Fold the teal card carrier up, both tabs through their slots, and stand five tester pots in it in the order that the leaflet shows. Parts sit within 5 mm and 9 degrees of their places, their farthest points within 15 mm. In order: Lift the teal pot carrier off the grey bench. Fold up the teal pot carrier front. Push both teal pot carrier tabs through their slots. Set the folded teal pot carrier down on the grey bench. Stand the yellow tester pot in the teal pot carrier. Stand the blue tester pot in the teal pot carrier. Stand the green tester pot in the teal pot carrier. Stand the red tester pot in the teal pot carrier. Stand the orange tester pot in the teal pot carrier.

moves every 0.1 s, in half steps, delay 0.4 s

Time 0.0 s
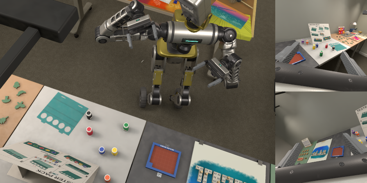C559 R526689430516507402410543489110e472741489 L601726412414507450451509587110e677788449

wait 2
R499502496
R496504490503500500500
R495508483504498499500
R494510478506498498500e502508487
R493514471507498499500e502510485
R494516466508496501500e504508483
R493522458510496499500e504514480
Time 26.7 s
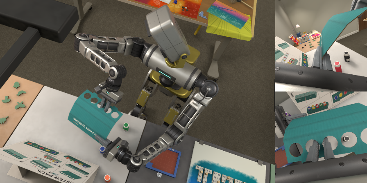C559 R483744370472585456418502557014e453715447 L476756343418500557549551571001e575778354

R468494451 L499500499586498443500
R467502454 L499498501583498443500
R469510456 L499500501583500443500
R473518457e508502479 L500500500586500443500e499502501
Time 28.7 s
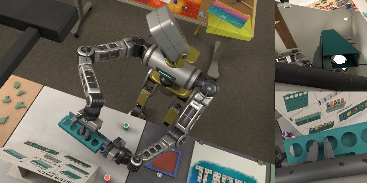C559 R462754339472585456417502556013e457721432 L476756343418500557450453427001e577777352

R503500503 L499500499519498486500
R501502501 L499500499515498490500
L500502500513500491500
R500502500 L500502500512500492500
R501500501 L500500500513498491500
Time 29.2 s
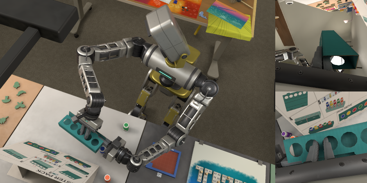C559 R462754340472585456418502557013e457721432 L476756343418500557447463424001e577777352

R503500503 L500500500515498490500
R505500506 L500500500513500491500
R507500507 L499500499512500492500
hold
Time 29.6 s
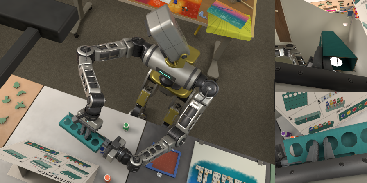C559 R462755340472585456418502557013e457721432 L476756343418500557445474421001e577777352

hold
hold
L499500499501498499512
hold
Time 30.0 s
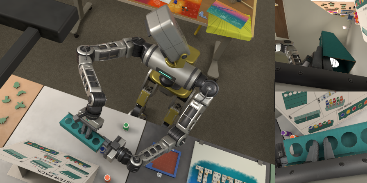C559 R463755341471585456418502557013e457721433 L476756343418500557443485419001e578777351

R500500500
hold
hold
hold
L500500500500500500487
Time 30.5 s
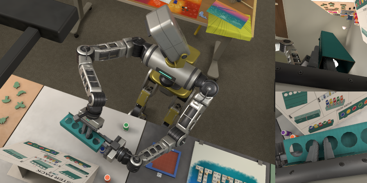C559 R463755341472585456418502557013e457721433 L476756343418500557444486419013e578777351

hold
hold
hold
hold
hold
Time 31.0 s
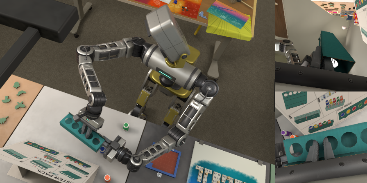C559 R463755341471585456418502557013e457721433 L476756343418500557444486419001e578777351

R495498491 L499500499481498512500
R490494482 L499500499465498523500e495504507
R492494488 L501500501459500529500
R500496500 L501502501460500527500
L499500501475500517500
hold
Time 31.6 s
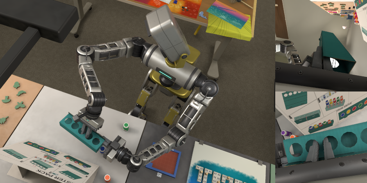C559 R463755341472585456418502557013e457721433 L476756343418500557445480419001e578777351

L500498500499500501500
L500500500
hold
L497500500503500497500
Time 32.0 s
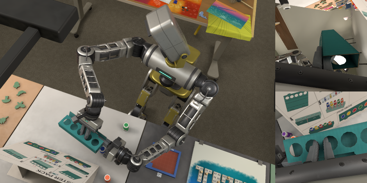C559 R462754340472585456418502557013e457721432 L476756343418500557451450429001e577778352

R501502501 L499500501515500490500
R503502503 L500500500525498483500
R503502503 L500500500524498484500
R501502501 L500500500518500490500
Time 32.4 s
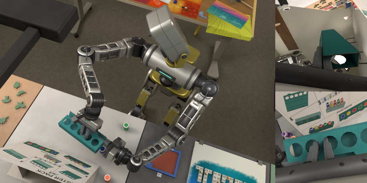C559 R462754340472585456418502557013e457721432 L476756343418500557451449429001e577777352

R500504500 L500500500513500491500
L500500500512500492500
R501502501 L500500500513500491500
R504500504 L500500500515500490500
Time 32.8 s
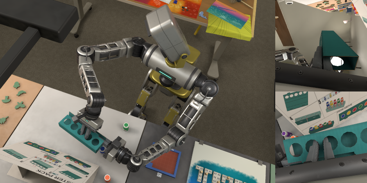C559 R462754340472585456418502557013e457721432 L476756343418500557448462424001e577777352

R508500509 L500500500513498491500
R509500513 L497500500510498494500
L499500499507500496500
L498500494503498497500
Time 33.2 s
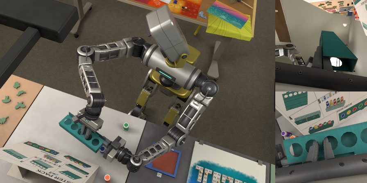C559 R462755340472585456418502557013e457721432 L476756343418500557445475420001e577777352

R505500503 L498500494
hold
L496502496500496500512
R501502499
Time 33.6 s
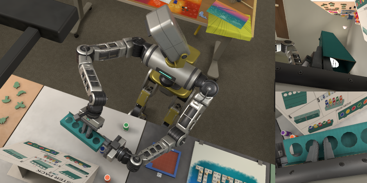C559 R463755342471585455418502557013e456721434 L476756344418500557443484419001e578777352

R499502496
hold
R499500499 L500500500
hold
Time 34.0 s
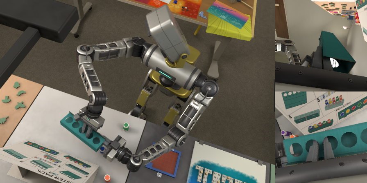C559 R463755342471585455418502558013e456721434 L477756344418500558443485419001e578777352

hold
hold
hold
L500500500500500500487
hold
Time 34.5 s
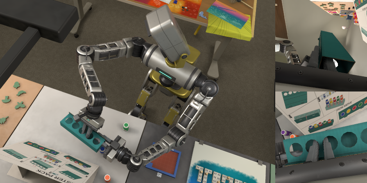C559 R463755342472585456418502557013e456721433 L476756343417500556444485418013e578777352

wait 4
R494496490 L500500497482498513500
R490492480 L500500497463500525500
R491492487 L500500500454500530500e494504505
R500494500 L500498503459500529500
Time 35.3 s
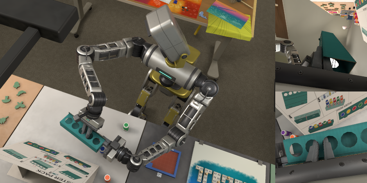C559 R463755341471585456418502557013e456721433 L476756343418500557444485419001e578777352

L500498503475500517500
hold
L499500499499500501500
hold
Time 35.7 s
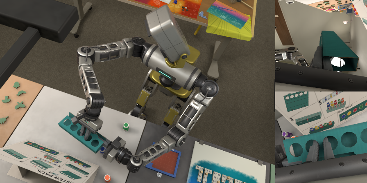C559 R462754339472585456418502557013e458721431 L476756343418501557448459425001e577777352

hold
hold
R501502501 L499500501515498490500
R503502503 L499500501527498482500
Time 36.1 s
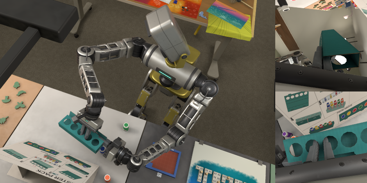C559 R462754339472585456418502557013e457721432 L476756343418500557452447430001e577778352

R503502503 L500502500525500483500
R501502501 L500502500516500488500
R500504500 L500500500513500491500
L499500501512500492500
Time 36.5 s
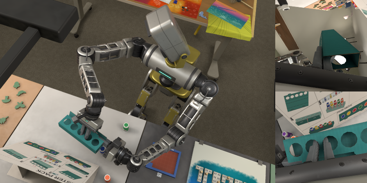C559 R462754340472585456418502557013e457721432 L476756343418500557451448430001e577778352

R501502501 L499500499513500491500
R504500504 L500500500515500490500
R509502513 L500500500513498491500
R514502519 L500500500510498494500
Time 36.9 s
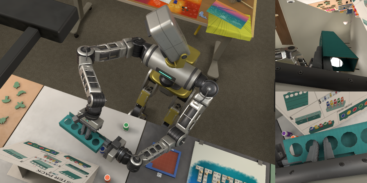C559 R463754340472585456418502557013e457721432 L476756343418500557446467422001e577778352

R513502515 L497500497507498496500
hold
hold
R504502499
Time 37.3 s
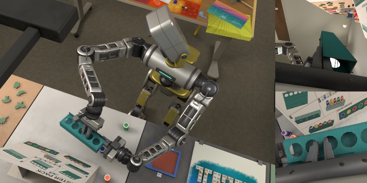C559 R463755341471585456418502557013e457721433 L476756343418500557444479420001e578777352

R500500494 L495498491501494499512
R500500494
L499500499500498500500
hold
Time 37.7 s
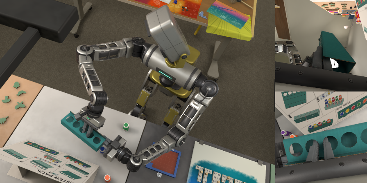C559 R464755343470585456419502558013e456721434 L477756344419500558442482420001e577777352

hold
hold
L513500491
L530500479
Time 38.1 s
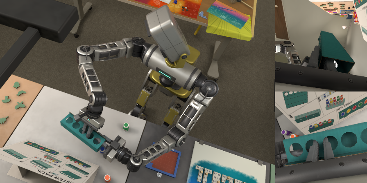C559 R464755342472585456418502557013e457721433 L476756343418500557444483419013e577777352

L546500467
L556500461
L556500464e530506489
R501502501 L550500466e525506492
R514518506501498501500 L546500470
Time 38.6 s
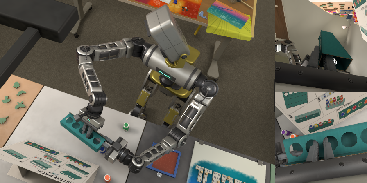C559 R464755342472585456418502557013e457721433 L479756341417500557444483419013e580778351

R529536509504496502500 L544500469500500500540
R551556516506496498500 L555498462500500500540
R568570523506496492500 L565500456500500500540
R576578526509496492500 L558500462500500500519
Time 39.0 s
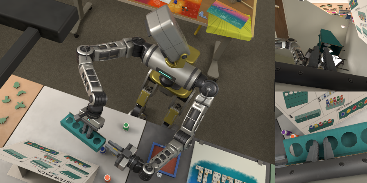C559 R464755342472585456418502557013e456721433 L489756334417500556444482419013e586779348

R576578526512498492500e507522481 L540500473
R576578526512500492500e513518472 L519500486
R575578527510502494500e513528472
R567572524509502495500e516534470
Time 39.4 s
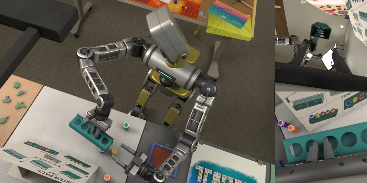C559 R474766345474587458416502555013e456726432 L503756325417501556445482419061e594779344

R557564519506500495500e513532475
R542550514503500497500e511524482
R528542510501500499500e511518485
R515544505
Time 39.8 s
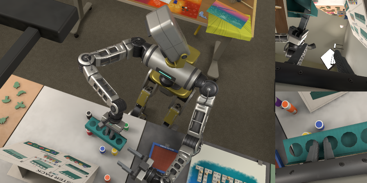C559 R491783351479591465416502555013e458731427 L508756321417501556445482419070e597778343

R507548502
R500544500
R499534501
R500516500
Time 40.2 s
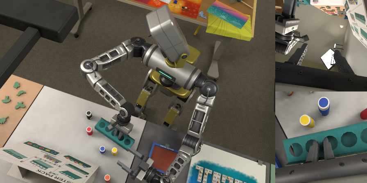C559 R500795354481593468417502555013e461737423 L508756321417501556444483419070e597779343

hold
R500504500
hold
R500504500500500500517
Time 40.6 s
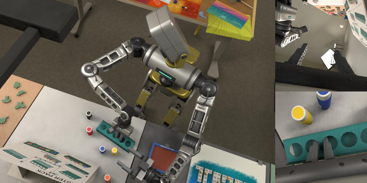C559 R501804354481593468417502555013e461742422 L508756321417501556445482419070e597779343

hold
R500500500500500500500
hold
R500496500500498500500
R503482503494488500500
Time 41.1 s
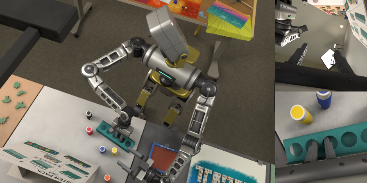C559 R501805354481593468417502555030e462742422 L508756321417501556445482419070e597779343

R508468506489478502500
R509460508486472502500
R509458508486470502500
R508456506486468502500
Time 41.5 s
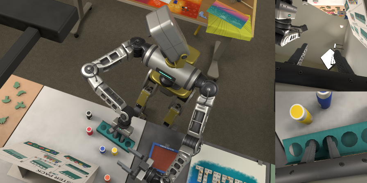C559 R501805354481593468416502555030e461742422 L508756321417501556445483419070e597779343

R508458503486468502500
R504460496486468502500
R501466489486468502500e484484533
R493476480486470502500
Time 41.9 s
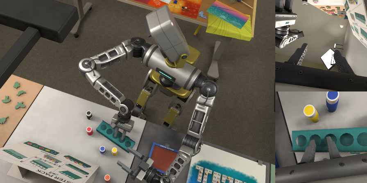C559 R503797356487589456407505537030e457739428 L508756321417501556445482419070e597779343

R488486471486470502522
R485496465486468502500
R482500462484468500500
R480502462484468500500
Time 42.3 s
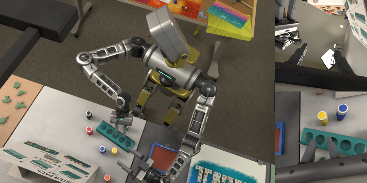C559 R504788355498583445401506513030e454735436 L508756321417501556445482419070e597778343

R480502462486468502500
R482502462486470502500
R484502466486472502500
R491500481491484502500e502500496
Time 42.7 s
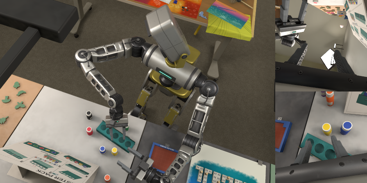C559 R502786349509578438400505491052e452736440 L508756321417501556445483419070e597778343

R498498494e502494496
hold
R500502500500500500500
hold
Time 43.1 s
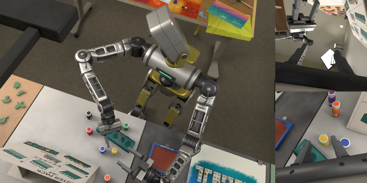C559 R497787340525570433406501466052e452739441 L508756321417501556445483419070e597778343

hold
R503516492
R507534483
R508540479
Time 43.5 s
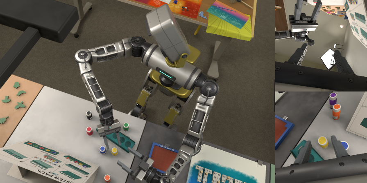C559 R497787339526570433407500464052e452738441 L508756321417501556445482419070e597778343

R507534481
R504520489
hold
hold
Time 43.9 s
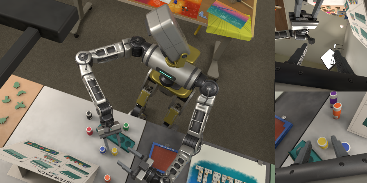C559 R497790337526570433407500464052e453740438 L508756321417501556445483419070e597778343

R500498500500500500472
hold
hold
hold
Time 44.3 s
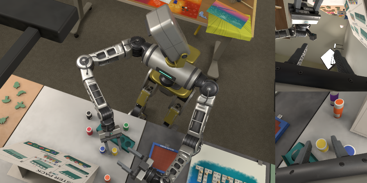C559 R498795335526570433407500464052e454742436 L508756321417501556445483419070e597778343

R500496500
R500478500500498500495
R503456503500496500500
R508436512500494500500
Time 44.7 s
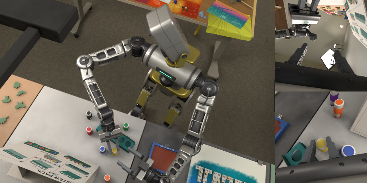C559 R498795335526570433407500464028e454742436 L508756321417501556445482419070e597778343

R515432526500492500500e489462521
R529454554500490500500e485470537
R541484573500492500500e486486542
R534508563500494500500
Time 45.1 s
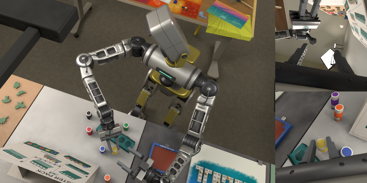C559 R498790335527570433407500463028e454740436 L508756321417501556445483419070e597778343

R522524540
R510520518
R505508506
R500500500500498500500
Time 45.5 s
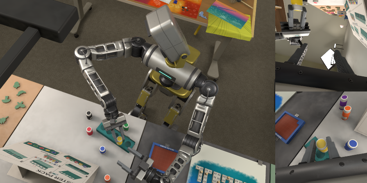C559 R504780345531569435410500457028e451734443 L508756321417501556444482419070e597778343

hold
hold
R500512500
R500524500
